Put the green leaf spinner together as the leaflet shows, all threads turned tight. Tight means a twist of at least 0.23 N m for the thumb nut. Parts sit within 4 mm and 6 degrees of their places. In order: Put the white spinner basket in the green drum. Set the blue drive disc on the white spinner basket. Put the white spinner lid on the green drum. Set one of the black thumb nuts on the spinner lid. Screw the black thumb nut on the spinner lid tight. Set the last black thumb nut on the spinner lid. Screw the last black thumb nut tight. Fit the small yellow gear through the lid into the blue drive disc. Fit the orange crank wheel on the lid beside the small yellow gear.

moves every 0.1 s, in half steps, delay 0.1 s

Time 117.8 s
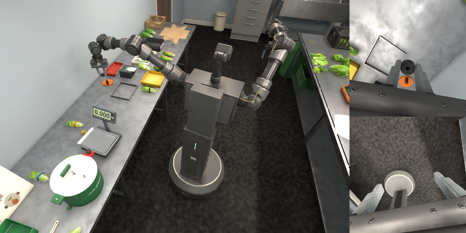C547 R689697592500600500590500456110e667638533 L367717557500600501402500481028e438651548

L464478434500436500500e471542503
L472482447499448502500
L481488462499464502500
L490492481500482500500
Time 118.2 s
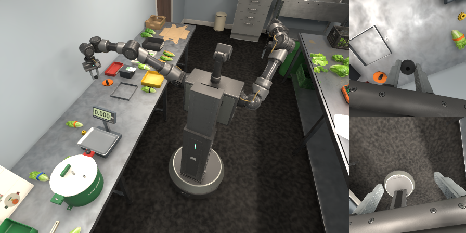C547 R689697592500600500590500456110e667638533 L360712544500600501420500440028e432659549

hold
hold
L500500500
hold
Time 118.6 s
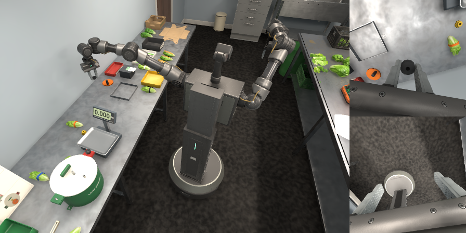C547 R689697592500600500590500456110e668638533 L359711542500600501425500434028e431661549

B494500506
B484500516
B473499527
R493492491 L495504487 B463499537
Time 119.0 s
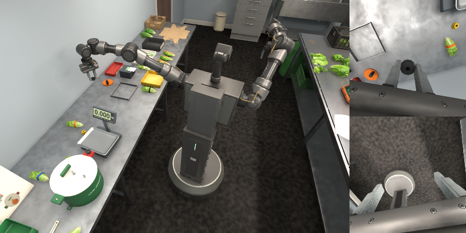C547 R687698593500600499591500458110e665638532 L357711535500600500426500432028e428661543

L495502487500498500500 B453498545
R497496497 L497500492500498500500 B446498553
B440497560
L502500496 B437496564
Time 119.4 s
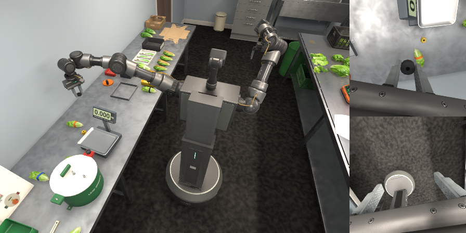C547 R664697591500600500596500470110e652638528 L346711488500600500437500422028e416662506

B435496566
B435496563
B437496560
B441497558
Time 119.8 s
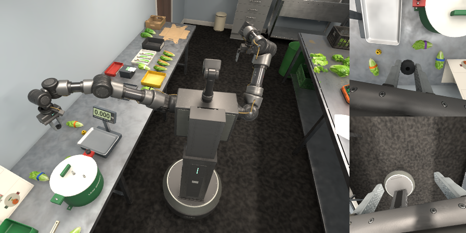C547 R633697582500600500599500490110e634638519 L342712418500600500454500411028e407662450

B448497551
B456498543
R502504505 B465498534
L501496509 B476499524
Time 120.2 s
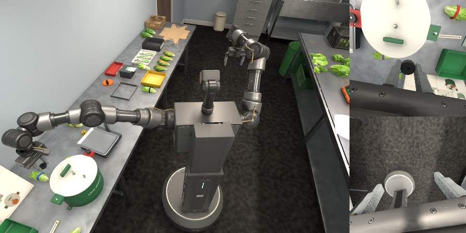C547 R610697570500600500600500506110e621638508 L349712361500600501469501405028e408662404

R504504506 B487499513
R504504506 L500496511
hold
hold
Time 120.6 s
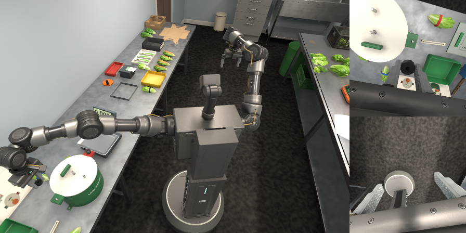C547 R605697565500600500599500511110e618638504 L353711346500600500473500404028e410662391

hold
hold
hold
hold
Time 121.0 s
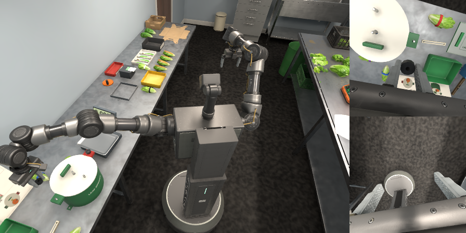C547 R604697566500600500599500511110e618638504 L353711346500600500473500404028e410661391

hold
hold
hold
L512508481500470500500 B500500500
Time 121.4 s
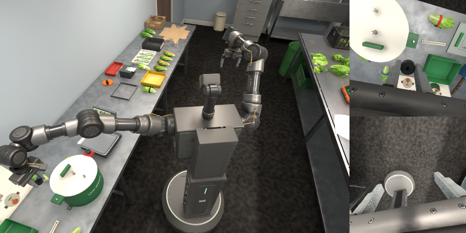C547 R604697566500600500599500511110e618638505 L353711346500600500473500404028e410661391

L520518467500438500500
L520534467500426500500
L515546474500426500500
L511554483500426500500
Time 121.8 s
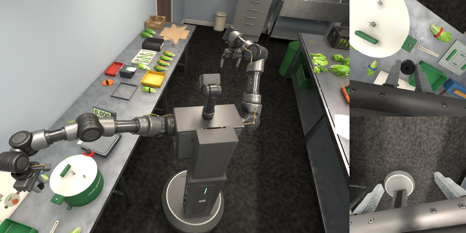C547 R604697566500600500599500511110e618638505 L356715341499600500509500400028e409665387

L506558490501426498500e494530483
L504556495501432498500e500518483
L503550499500438500500e506510481
L502530501500460500500e505504487
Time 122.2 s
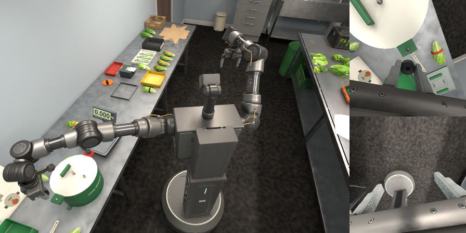C547 R604697566500600500599500511110e618638505 L357727338500600500558500419028e408671383

hold
hold
hold
L507522505500500500500e518490482
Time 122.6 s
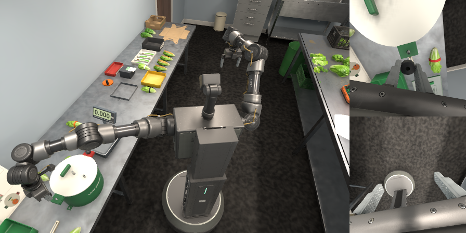C547 R604697566500600500599500511110e618637505 L358731338500600500572500430028e409672382

L513544510e538484459
L513548510e539488458
L507538505e527496470
L501524503
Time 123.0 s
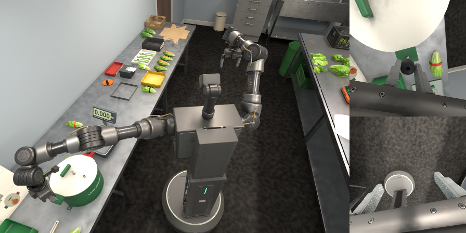C547 R604697566500600500599500511110e618638505 L360738340500600500572500430028e414670376

hold
hold
hold
hold
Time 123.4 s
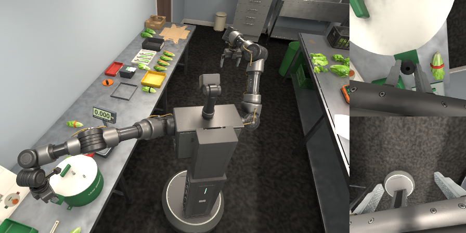C547 R604697566500600500599500511110e618638505 L359741340500600500572500430028e416670374

hold
hold
L502500501
hold
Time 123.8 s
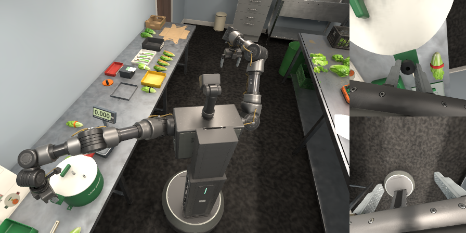C547 R604697566500600500599500511110e618638505 L360741340500600500572500430028e415670374

hold
hold
L500500500
L500502500
L500508500
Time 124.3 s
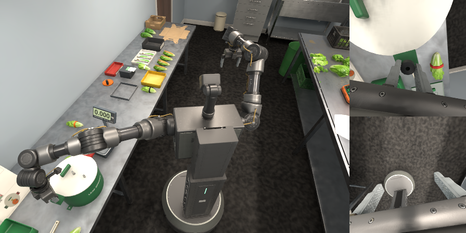C547 R604697566500600500599500511110e618638505 L360741340500600500572500430028e416670374

L500510500
L500510500
L500514500498500499500
L498502499500500500500
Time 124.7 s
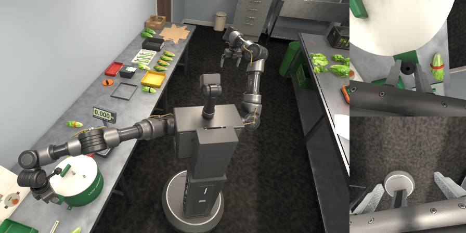C547 R604697566500600500599500511110e618638505 L360742340499600500572501430028e416670373

hold
L498502499
hold
hold
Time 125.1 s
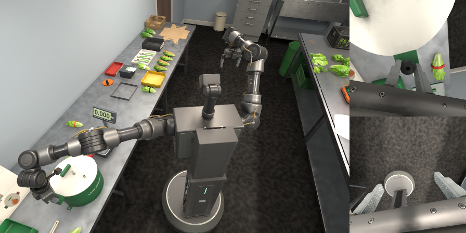C547 R604697566500600500599500511110e618638505 L360742340499600501572501430028e416670373

hold
hold
L502500501498500499500
L502502501
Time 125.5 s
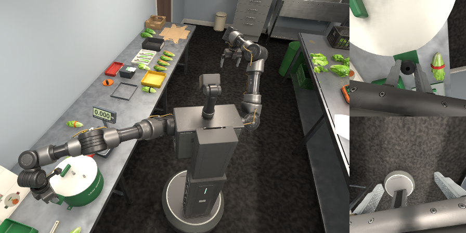C547 R604697566500600500599500511110e618638505 L360742340499600500572501430028e416670373

L503504499
L501506498
L501506498
L501506498
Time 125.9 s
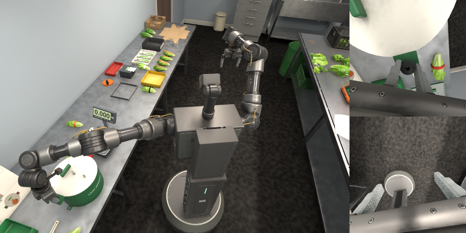C547 R604697566500600500599500511110e618638505 L360743340500600500571500430028e417670372

L503506499
L503506499
hold
L500506500
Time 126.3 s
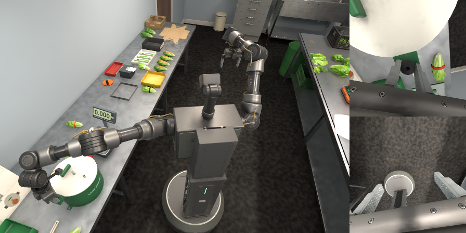C547 R604697566500600500599500511110e618638505 L359744340499600500571500430028e416671372

hold
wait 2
L500506500501548498500
L500506500501598498500
L501506498500620500500
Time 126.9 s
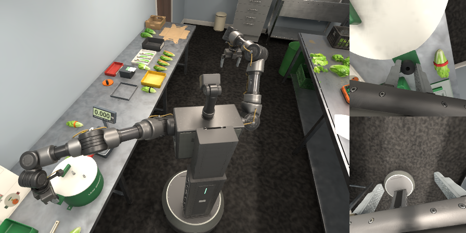C547 R604697566500600500599500511110e618638505 L359744340500600500554500416028e416670372

L501506498500622500500
L501506498498622499500
L501506498498624499500
L501506498498624499500
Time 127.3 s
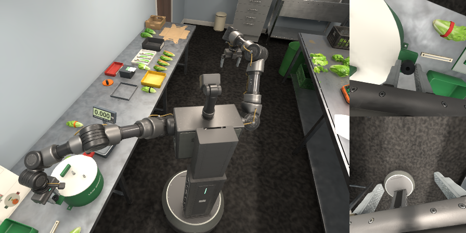C547 R604697567500600500599500511110e618638505 L359744340499600500470500405028e419665374

L501506498498624499500
L501506498498624499500
L499506497498622499500
L499506497498624499500
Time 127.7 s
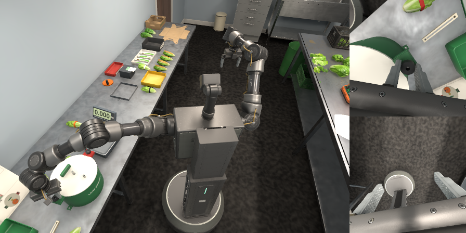C547 R604697567500600500599500511110e618638505 L360744340500600500407500464028e419661377

L499506497500624500500
L499506497499622502500
L499506497499622502500
L499506497499622502500
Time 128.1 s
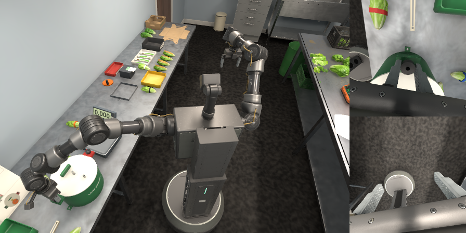C547 R604697567500600500599500511110e618638505 L360744340500600500414500550028e418659380

L499506497499622502500
L499506497500624500500
L499506497500624500500
L498506499500622500500
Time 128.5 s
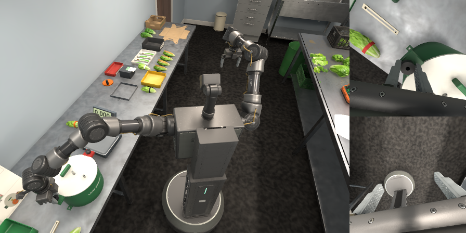C547 R604697567500600500599500511110e618638505 L360744340500600500484500599028e417659383

L498506499500624500500e494504504
L498506499500622500500
L498506499500614500510e498502499
L498506499500574500509
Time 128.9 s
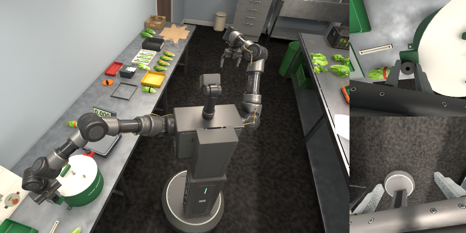C547 R604697566500600500599500511110e618638505 L360744340500600500566500575028e415659384

hold
L498506499500506500500
hold
hold
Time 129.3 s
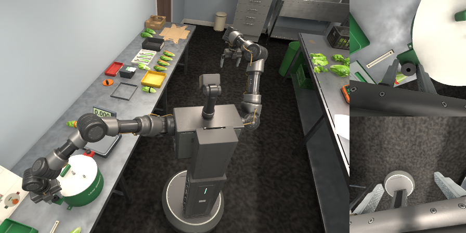C547 R604697566500600500599500511110e618638505 L359745340500600500581500559037e415659384

hold
hold
L500500500500452500500
L500500500500404500500
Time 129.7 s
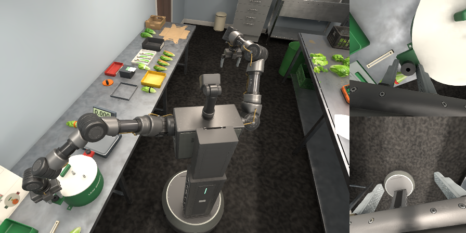C547 R604697566500600500599500511110e618638505 L359745340500600500579500562037e415659384

L500500500500384500500
L501498498500380500500
L502500501500380500500
L500498500500382500500
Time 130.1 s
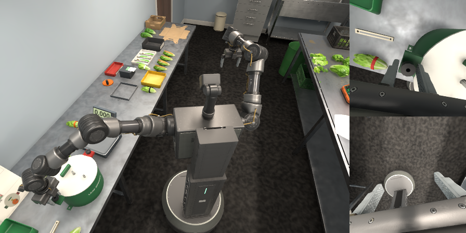C547 R604697566500600500599500511110e618638505 L359745340500600500505500600037e417659382

L500500500500382500500
L500500500500380500500
L500500500500382500500
L500498500498382499500
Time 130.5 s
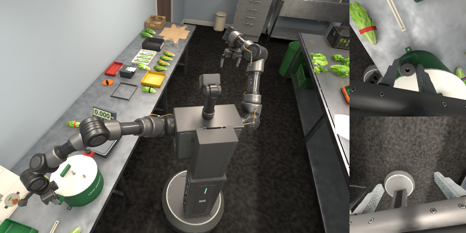C547 R604697566500600500599500511110e618638505 L359745340500600500427499569037e419660378

L500498500500380500500
L500500500500380500500
L501500498500382500500
L502500501501384498500
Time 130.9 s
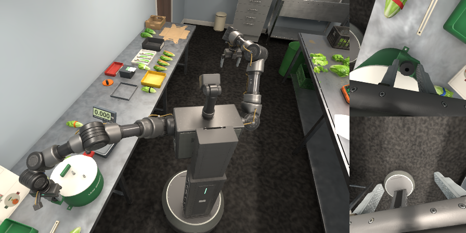C547 R604697566500600500599500511110e618638505 L359745340499600500401499488037e419663375

L502500501501382498500
L500500500500382500500
L500500500500384500500
L500500500501382498500e490524498
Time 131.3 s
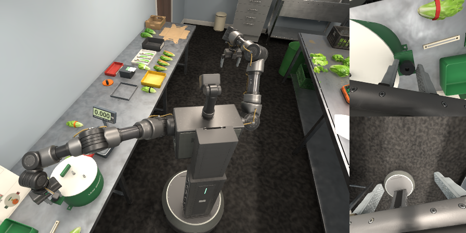C547 R604697566500600500599500511110e618638505 L359745340499600500445500416037e418668373

L502500501501382498500e490512503
L502498501500380500500e496502500
L500498500500380500500e500502500
L500500500500382500500e497502501
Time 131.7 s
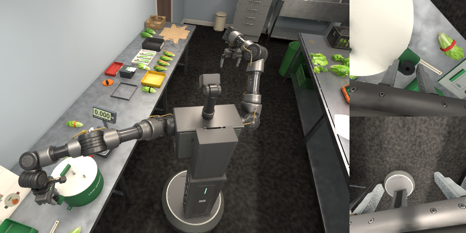C547 R604697566500600500599500511110e618638505 L359745340500600500529500404037e416671372

L500500500500382500500e496506500
L500500500500388500462e496510498
L500500500500432500500
L500500500500474500500
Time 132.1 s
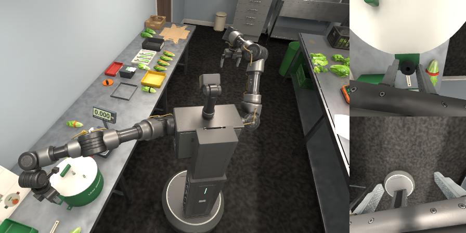C547 R604697566500600500599500511110e618638505 L359745340500600500589500455037e415672372

L502498501500496500500
hold
hold
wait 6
L499498502500548500500
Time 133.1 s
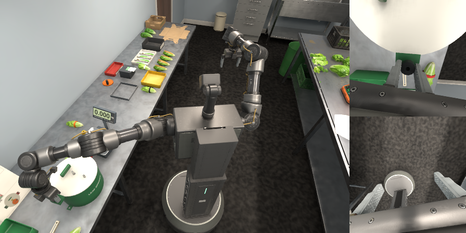C547 R604697566500600500599500511110e618638505 L359745340500600500591500459027e415673372

L499498502500596500500
L499498502500620500500
L500498500500620500500
L500498500500618500500
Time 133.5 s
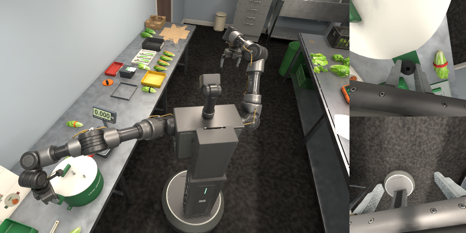C547 R604697566500600500599500511110e618638505 L359745340500600500555500417027e417669373

L502498501500620500500
L500498500500618500500
L500498500500618500500
L500498500500618500500
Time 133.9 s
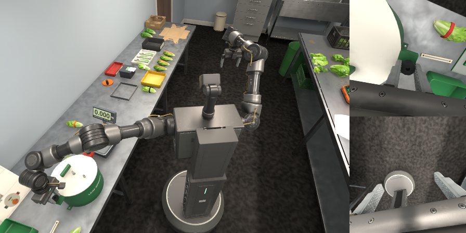C547 R604697566500600500599500511110e618638505 L359745340500600500472500404027e419664375

L500498500500618500500e501476520
L501498498500620500500
L501498498500618500500
L501498498500616500500
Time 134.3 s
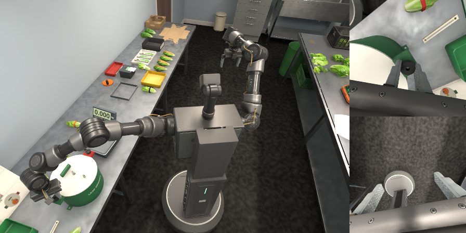C547 R604697566500600500599500511110e618638505 L359745341500600500408500460027e419660378

L499498497500618500500
L499498497498620499500
L499498497498620499500
L498498499498618499500
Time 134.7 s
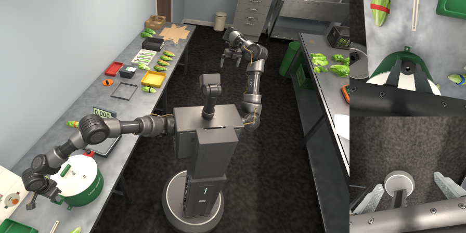C547 R604697566500600500599500511110e618638505 L360745341500600500410500544027e418658381

L498498499500618500500
L498498499500618500500
L498498499497618501500
L498498499499618502500e494504504
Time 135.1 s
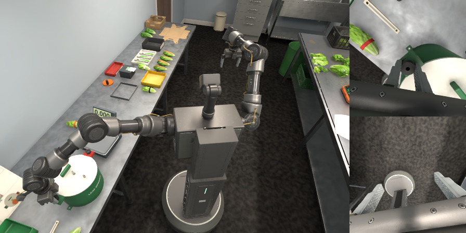C547 R604697566500600500599500511110e618638505 L360745340500600501477500597027e416659383

L498498499500620500500e500502500
L498498499500618500500
L497498501499610502511e503498499
L497498501499572502500
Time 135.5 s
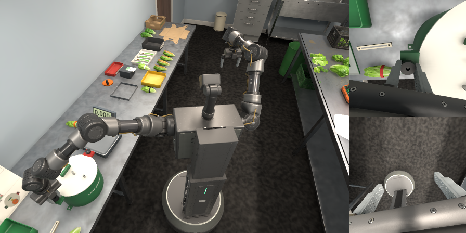C547 R604697566500600500599500511110e618638505 L360745340500600500559499581027e415660384

hold
hold
hold
hold
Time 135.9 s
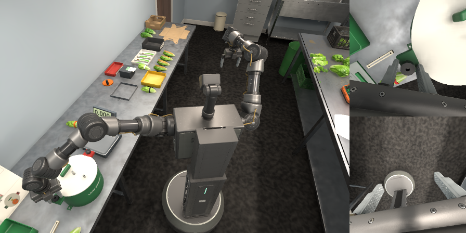C547 R604697566500600500599500511110e618638504 L359745341500600500581500559038e415659384

L500500500500500500500
L500500500500492500500
L500500500500452500500
L500500500500408500500
L500498500500386500500
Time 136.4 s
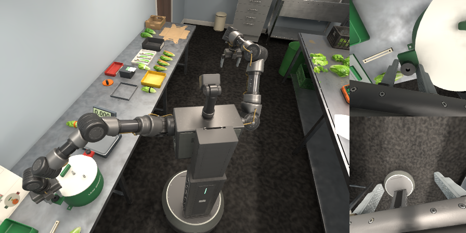C547 R604697566500600500599500511110e618638504 L359745340500600500565500576038e416659384

L502498501500382500500
L502500501500382500500
L501500498500382500500
L500500500500382500500
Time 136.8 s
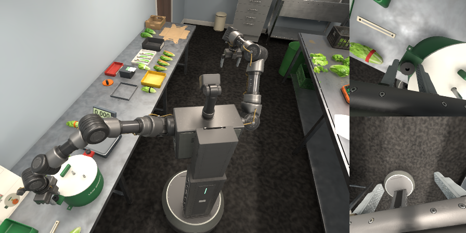C547 R604697566500600500599500511110e618638505 L360745340500600500484500599038e418658381

L500500500500382500500
L500498500500382500500
L500498500500382500500
L500500500501380498500
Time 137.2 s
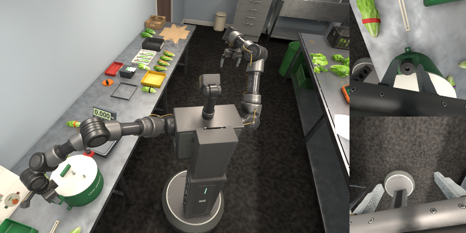C547 R604697566500600500599500511110e618638505 L359744340499600500414499552038e419660378

L501500498501380498500
L500500500500384500500
L500500500500384500500
L502498501500382500500
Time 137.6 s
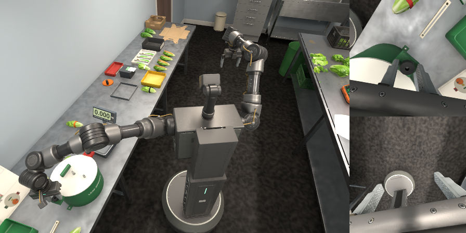C547 R604697566500600500599500511110e618638505 L359744340499600500406499467038e419664375

L502500501501382498500
L500500500501382498500
L500502500501384498500
L500500500500382500500e495512496
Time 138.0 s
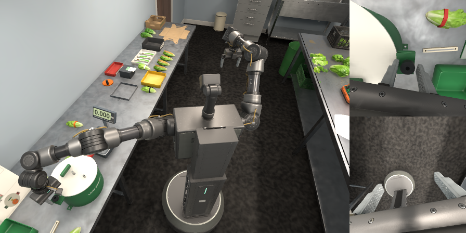C547 R604697566500600500599500511110e618638505 L359744340500600500465500406038e417670373

L500500500500384500500e501500498
L502498501500384500500e500498500
L502498501500382500500e497500503
L500500500500382500500e497502501
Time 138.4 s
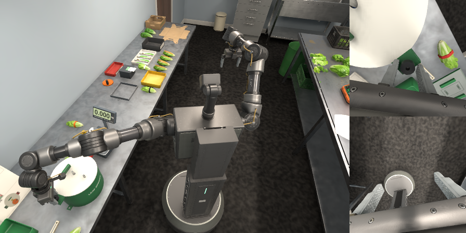C547 R604697566500600500599500511110e618638505 L360744340500600500549500413038e416671372

L500502500500390500462
L500500500500428500500
hold
L500498500500496500500
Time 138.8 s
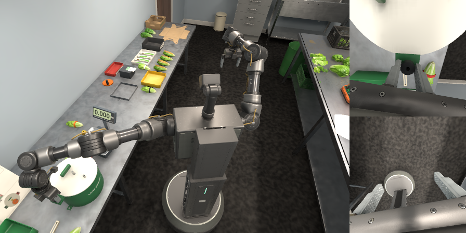C547 R604697566500600500599500511110e618638505 L360745340500600500591500459028e415673372

hold
hold
L500498500500550500500e508480501
L500498500500598500500
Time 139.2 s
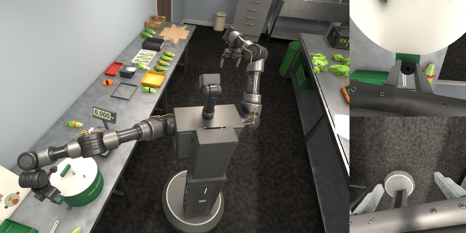C547 R604697566500600500599500511110e618638505 L360745340500600500590500456028e415674372

L500498500500618500500
L500498500500618500500
L500498500500620500500
L500498500500620500500
